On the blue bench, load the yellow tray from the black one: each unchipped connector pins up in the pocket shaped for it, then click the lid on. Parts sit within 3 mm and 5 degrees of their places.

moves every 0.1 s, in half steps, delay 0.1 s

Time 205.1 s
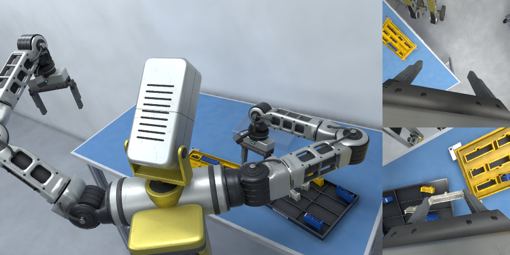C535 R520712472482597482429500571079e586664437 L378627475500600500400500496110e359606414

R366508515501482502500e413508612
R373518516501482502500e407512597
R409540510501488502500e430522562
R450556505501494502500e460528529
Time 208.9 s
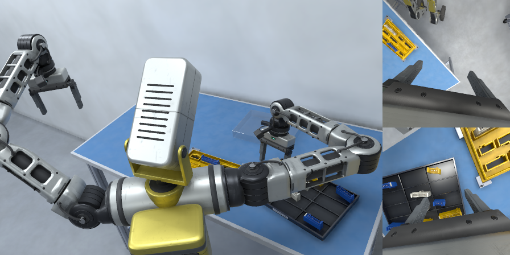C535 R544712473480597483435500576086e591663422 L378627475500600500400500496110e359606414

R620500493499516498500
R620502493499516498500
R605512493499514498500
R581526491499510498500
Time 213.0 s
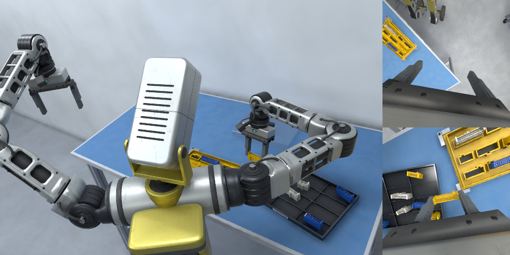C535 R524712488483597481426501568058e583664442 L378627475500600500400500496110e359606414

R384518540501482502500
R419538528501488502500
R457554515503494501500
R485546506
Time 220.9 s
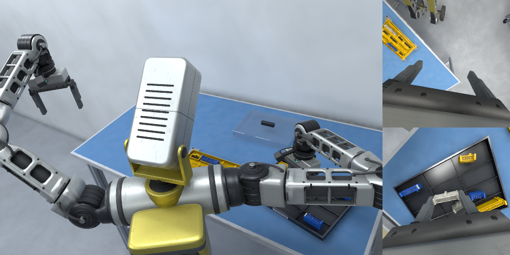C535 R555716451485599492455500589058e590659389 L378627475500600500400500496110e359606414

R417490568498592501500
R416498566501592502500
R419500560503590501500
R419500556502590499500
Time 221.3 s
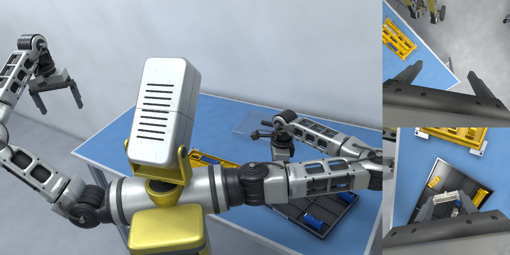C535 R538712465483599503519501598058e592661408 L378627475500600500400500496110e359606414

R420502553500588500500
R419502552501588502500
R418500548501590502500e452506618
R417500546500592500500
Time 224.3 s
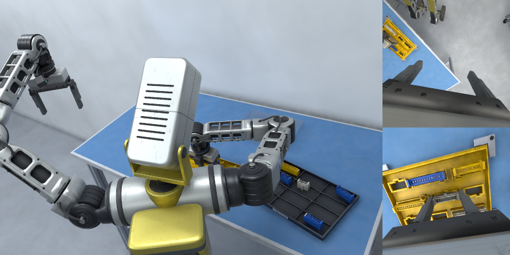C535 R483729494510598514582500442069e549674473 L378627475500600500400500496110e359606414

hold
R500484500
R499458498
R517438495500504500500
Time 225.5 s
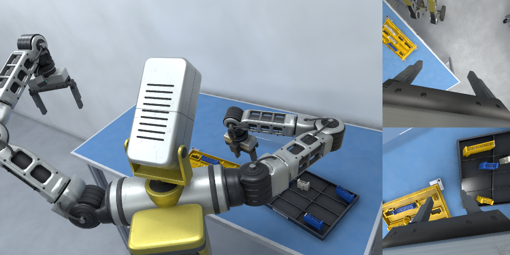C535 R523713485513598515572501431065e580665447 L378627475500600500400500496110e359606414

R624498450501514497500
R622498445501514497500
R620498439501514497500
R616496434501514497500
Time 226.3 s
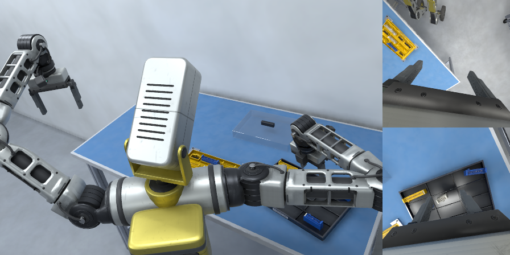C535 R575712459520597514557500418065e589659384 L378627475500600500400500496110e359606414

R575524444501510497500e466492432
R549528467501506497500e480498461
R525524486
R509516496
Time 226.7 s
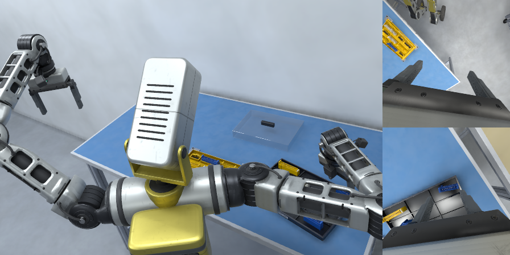C535 R592716447522597513551500414065e582657368 L378627475500600500400500496110e359606414

hold
R501502502
hold
hold
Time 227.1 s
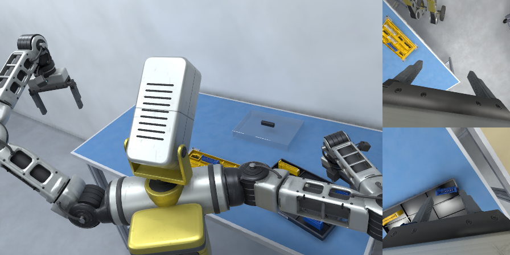C535 R593719446522597513550500414065e582657367 L378627475500600500400500496110e359606414

hold
R503514501500502500500
R506530504
R509538507 L500500500
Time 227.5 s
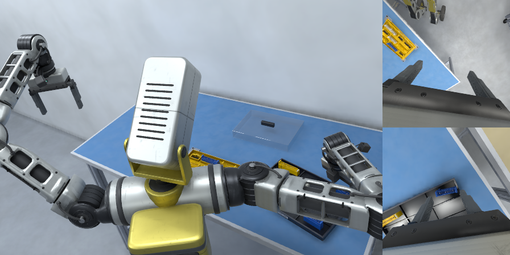C535 R594721446522597513550500413065e582657368 L378627475500600500400500496110e359606414

R509536505
R506526504
R505514502
R503506501
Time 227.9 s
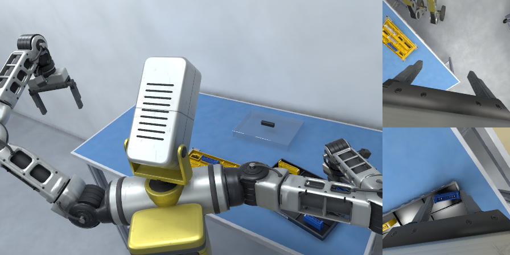C535 R595728448522597513550500413065e583657370 L378627475500600500400500496110e359606414

hold
hold
R500500500500500500460
R500500500500500500460
R500500500500500500460
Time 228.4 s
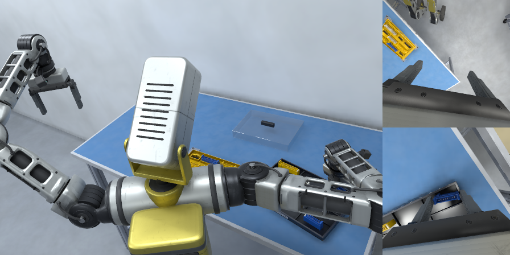C535 R595728448523597513550500413064e584657371 L378627475500600500400500496110e359606414

R500500500500500500490
R500496500500500500490
R500478500500500500490
R496456501e496504495
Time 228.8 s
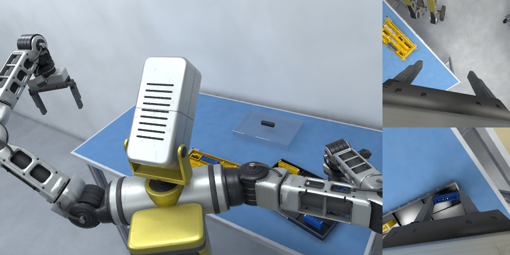C535 R595727448522597513550500413058e584657371 L378627475500600500400500496110e359606414

R484436513500498500500e501506502
R468428528e511502522
R438448550500494500500e526504559
R410474572500490500500e537510588
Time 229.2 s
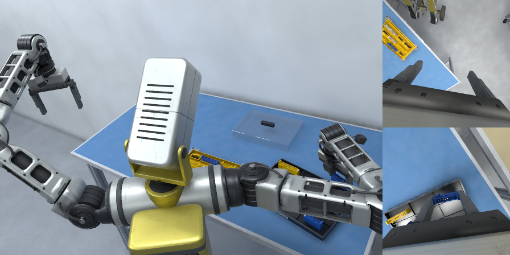C535 R590714452523597513551500414058e584658372 L378627475500600500400500496110e359606414

R396490578500490500500
R392498575498490501500
R390502570500488500500
R387502567501488502500
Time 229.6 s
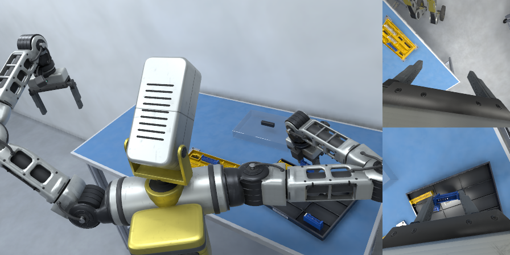C535 R567711469522597514558499418058e592660395 L378627475500600500400500496110e359606414

R384500561501490502500
R383500558500490500500
R381500552500488500500
R377500549500488500500e444512634
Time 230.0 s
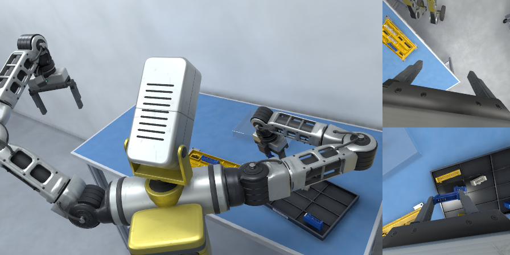C535 R542712482520597516564499423058e590663426 L378627475500600500400500496110e359606414

R376500545501488502500e429504625
R376500539501488502500e417500615
R373500533500488500500e408504604 Le500500500
R371500528500488500500e400492594
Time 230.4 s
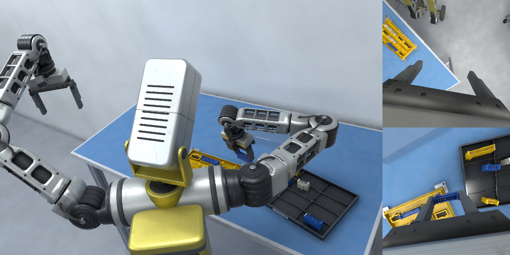C535 R515712491519597518570499429058e575665454 L378627475500600500400500496110e359607414

R370500524501490502500e394480579
R370500520503490501500e391484567
R370500513501488502500e388478553
R370504509501488502500e385474542
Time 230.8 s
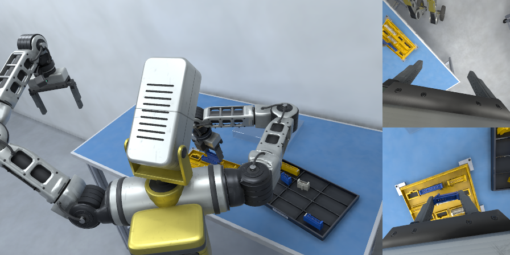C535 R486712496517597519576499435058e551662473 L378627475500600500400500496110e359606414

R371508506501490502500
R378518501501490502500
R413538498501492502500
R452554500
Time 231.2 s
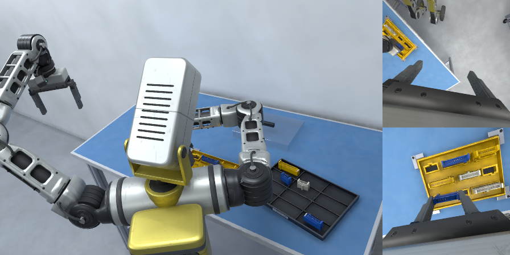C535 R459715497516597520580499441058e525660480 L378627475500600500400500496110e359606414

R481546501501498502500
R496528500
R500512500
hold
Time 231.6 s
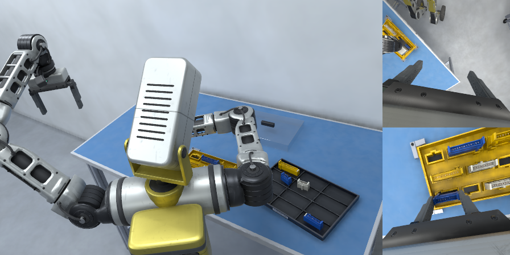C535 R455723497515597521581500442058e519664480 L378627475500600500400500496110e359606414

hold
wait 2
R503508501499500498500
R503516503
R503520501
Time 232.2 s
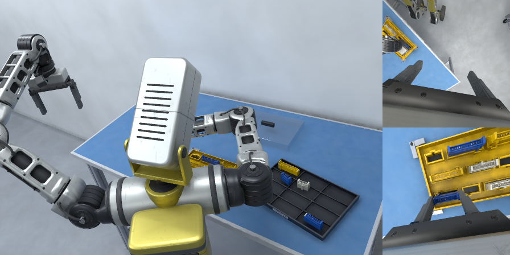C535 R456724497515597521581500442058e519665480 L378627475500600500400500496110e359606414

R500518500
R500516500
R500512500
hold
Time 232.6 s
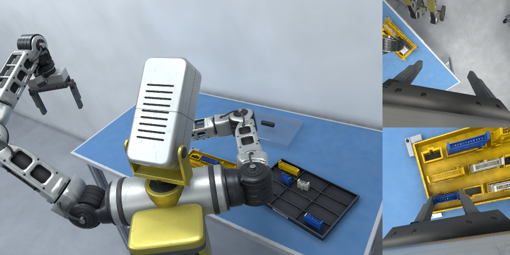C535 R456728498516597521581499442058e519667480 L378627475500600500400500496110e359606414

hold
hold
R500502500500498500510
R500502500500498500507
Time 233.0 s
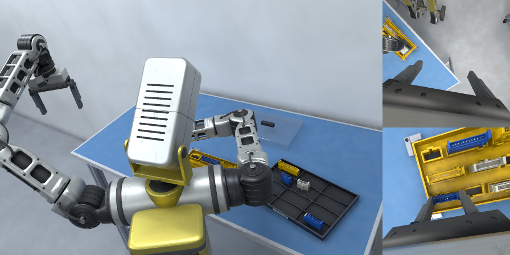C535 R456728498515597521581500442061e519667480 L378627475500600500400500496110e359606414

hold
R500500500
R500486500
R499460498
R513442501500490500500
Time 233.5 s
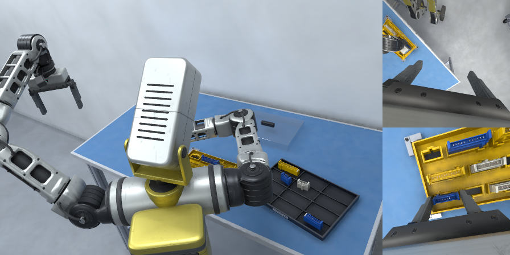C535 R456727498515597521582500442065e519667480 L378627475500600500400500496110e359606414

R543436511500468500500
R575448522497446499500
R599468527496428500500
R611488525496418501500
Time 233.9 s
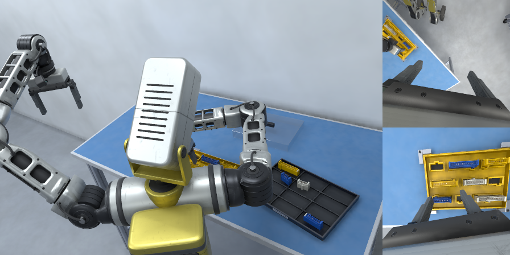C535 R465715500510597524593499462065e531660479 L378627475500600500400500496110e359606414

R617496518498412501500
R616498510497412499500
R613498502497414499500
R610498495497414499500
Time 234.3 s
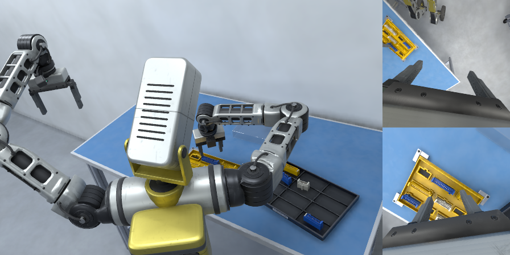C535 R490713504494597523597500525065e561660467 L378627475500600500400500496110e359606414

R609498487499414496500
R608498479499412496500
R608498468497410497500
R608498459499410498500
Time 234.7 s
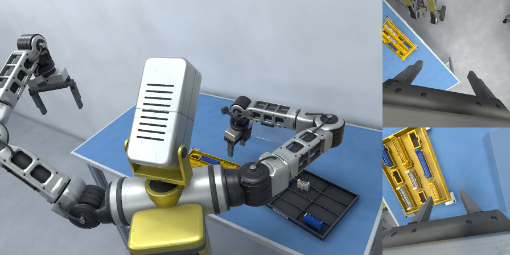C535 R514712501483598514561499579065e579662448 L378627475500600500400500496110e359606414

R610498447499408498500
R609496439499406496500
R606498432500406496500
R603500424500408496500
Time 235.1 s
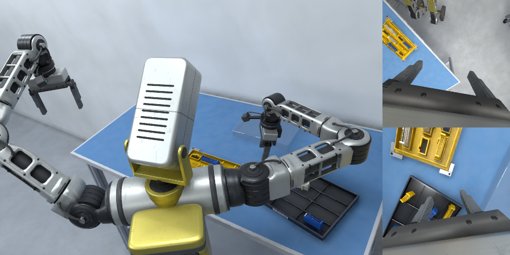C535 R538712489480598500497499600065e589662429 L378627475500600500400500496110e359606414

R598502418500410496500
R590510417501416497500
R570522427499432498500
R549528444499452498500
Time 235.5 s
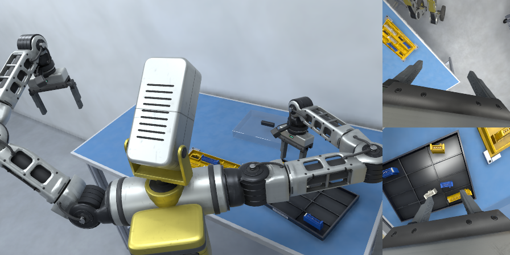C535 R559713472485598490436498577065e592661410 L378627475500600500400500496110e359606414

R524526469499474498500e501504471
R508520488499490498500e502506488
R501512497e502502499
hold
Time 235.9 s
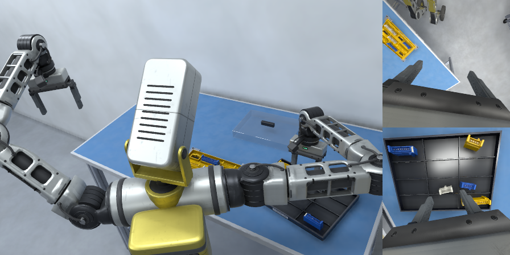C535 R566718464489598486420499560065e592662402 L378627475500600500400500496110e359607414

hold
hold
R500500500
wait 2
R500500500500500500479
hold
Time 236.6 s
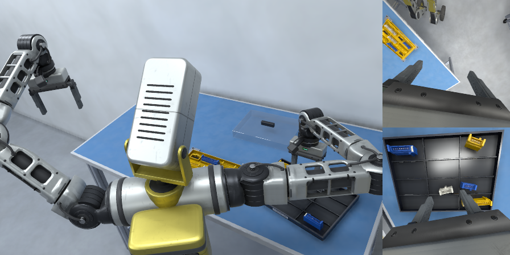C535 R566718464489598486420500560065e592661402 L378627475500600500400500496110e359606414

hold
hold
R499508498
R496524495
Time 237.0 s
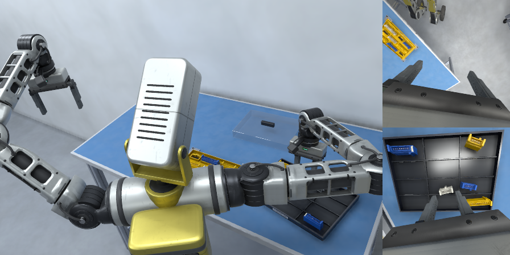C535 R566718464489598486420499560044e592661402 L378627475500600500400500496110e359606414

R496536495
R496538495499500498500
R496530495
R496522495
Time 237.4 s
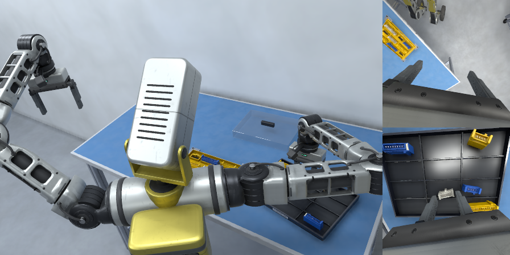C535 R565725463490598486420500560044e592661403 L378627475500600500400500496110e359606414

R499512498
hold
hold
R500500500
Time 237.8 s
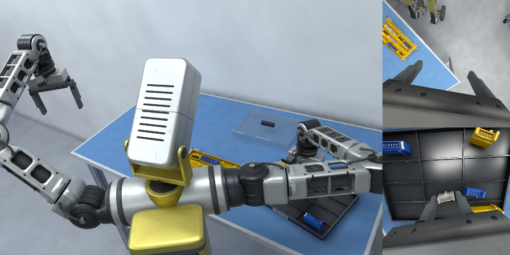C535 R565728462490598486420500560044e592661403 L378627475500600500400500496110e359606414

hold
R500500500500500500460
R500500500500500500460
R500500500500500500462
hold
R500488500
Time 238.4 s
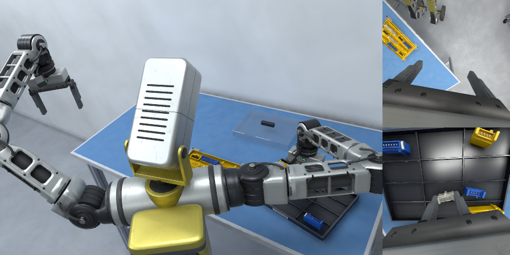C535 R565728462490598486420500560038e592661403 L378627475500600500400500496110e359606414

R500468500
R491446504500506500500
R477430512500518500500
R451436528500542500500
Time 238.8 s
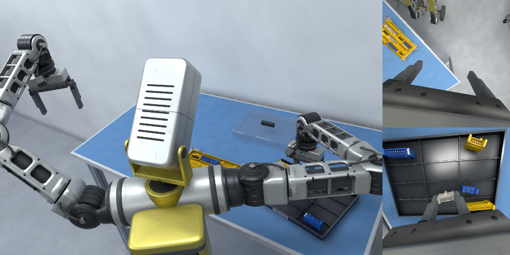C535 R563720463489599487422500563038e592661402 L378627475500600500400500496110e359606414

R420460549500572500500
R399482560500590500500
R393496562500596500500
R394500564501598502500e483496587 Le498500501
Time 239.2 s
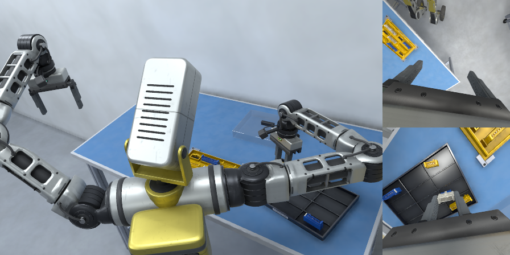C535 R545712474485599494467501594038e592662413 L378627475500600500400500496110e359606414

R394500564503598501500
R397500565502596499500
R396502563501596502500
R398502562503598501500
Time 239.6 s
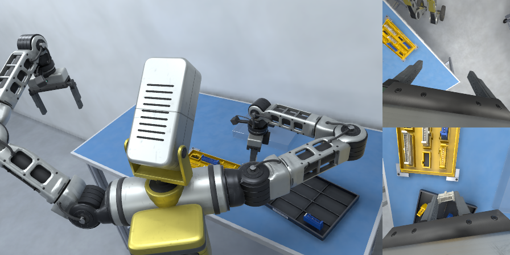C535 R522712488485599506538500592038e587661435 L378627475500600500400500496110e359606414

R398502562502598499500
R398500562500596500500e416488602
R400500563503596501500
R402500563502598499500
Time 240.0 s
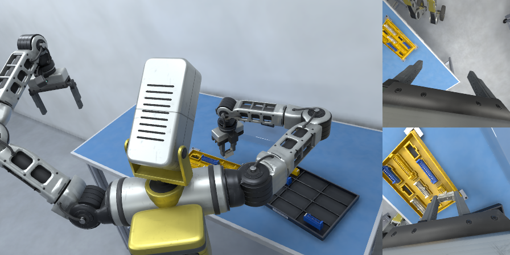C535 R500712501493599514590500543038e571660458 L378627475500600500400500496110e359607414

R401500559502598499500
R399506560502596499500
R401514559502596499500
R420530547502580499500
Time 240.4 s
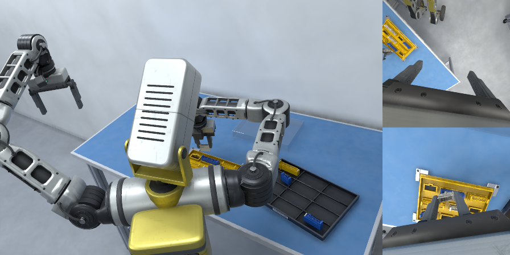C535 R478713514505599516596499472038e545659475 L378627475500600500400500496110e359607414

R451550528503548501500
R477552513501522502500
R494536507501508502500
R501520502
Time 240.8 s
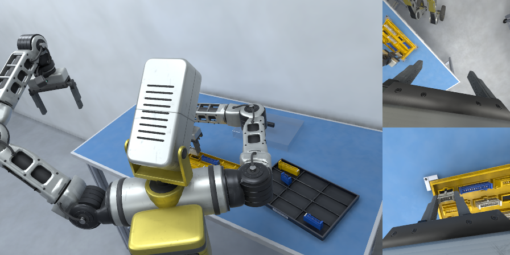C535 R468722520510599513582500443038e527663480 L378627475500600500400500496110e359607414

hold
hold
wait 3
R501508502500502500500
R501516502501502497500
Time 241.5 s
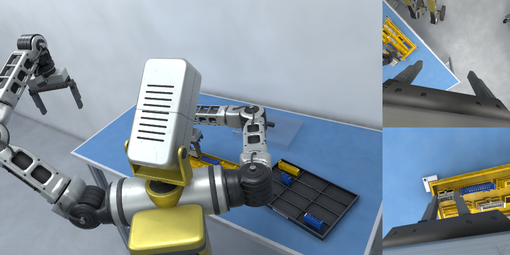C535 R468724520510599514582500443038e527665480 L378627475500600500400500496110e359607414

R500520500
R500518500
R500514500
R500510500
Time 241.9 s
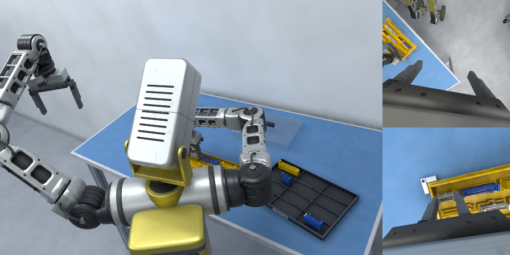C535 R468727520511598514581499442038e527666480 L378627475500600500400500496110e359607414

R500506500
hold
hold
R500504500500500500510
R500504500500500500507
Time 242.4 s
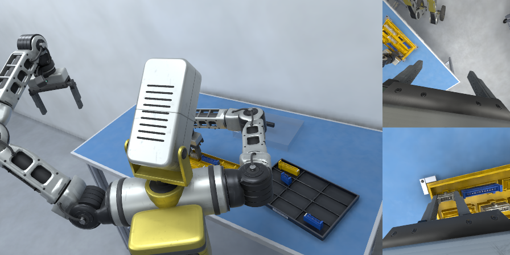C535 R468728520511598515581500442038e527667480 L378627475500600500400500496110e359607414

hold
hold
R499484498
R499458498
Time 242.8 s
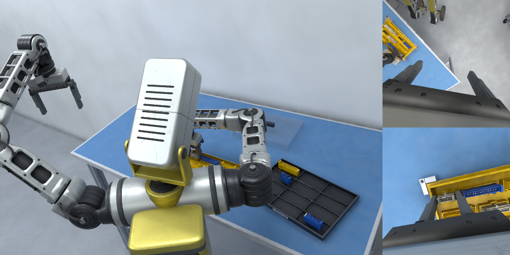C535 R469729520511598515581500442045e527667480 L378627475500600500400500496110e359607414

R515440490500486500500
R544434476500460500500
R576446463502434499500
R597470453502414499500
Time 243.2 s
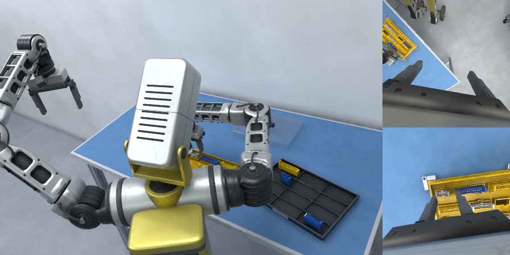C535 R473717517508598516589500454045e534661479 L378627475500600500400500496110e359607414

R607488449502402499500e640490435
R608496448502400499500
R608498446502400499500
R605498445501402502500
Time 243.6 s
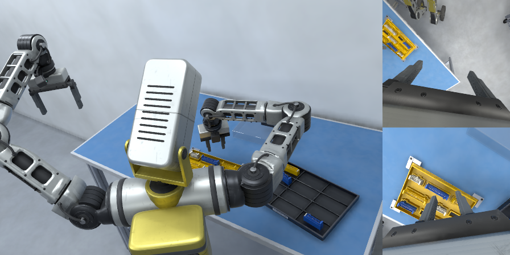C535 R495713507496598520598500522045e563659465 L378627475500600500400500496110e359607414

R603498446501406502500
R601498447501408502500
R598498448501408502500e556500398
R598498448501410502500
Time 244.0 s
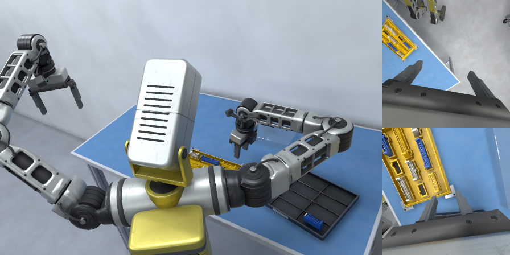C535 R517712495482597514559500581045e583662442 L378627475500600500400500496110e359607414

R598498448501412502500
R598502448499412503500
R600504447499410503500
R586514451499418503500
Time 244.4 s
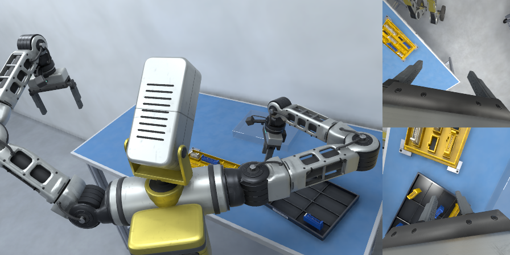C535 R539712483475597500496499600045e591662422 L378627475500600500400500496110e359606414

R566526456498434501500
R540530471499458498500
R516524487499482498500
R503514497500494500500
